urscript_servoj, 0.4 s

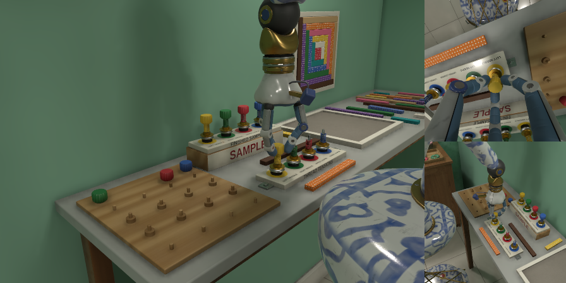R joints 9 21 9 126 -6 35 -46, 421 -4 73, -1 0 -100, 63 78 -1, 23, tips 0 -19 148, 16 10 147, -18 10 147. Torso joints 528. Base. Camera -80 468 314, 80 -51 -32, -54 -84 -4
servoj([0.1518, 0.3596, 0.1634, 2.1909, -0.1079, 0.6051, -0.8038])
rq_move(214)
set_thumb([0.000, -0.019, 0.148])
set_index([0.016, 0.010, 0.147])
set_middle([-0.018, 0.010, 0.147])
set_torso([0.528])
set_base([0.000, 0.000, 0.0000])

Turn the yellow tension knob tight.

servoj([0.0900, 0.3578, 0.0987, 2.1902, -0.0725, 0.6044, -0.5649])
rq_move(246)
set_thumb([0.000, -0.002, 0.139])
set_index([-0.003, -0.003, 0.135])
set_middle([0.002, 0.000, 0.136])
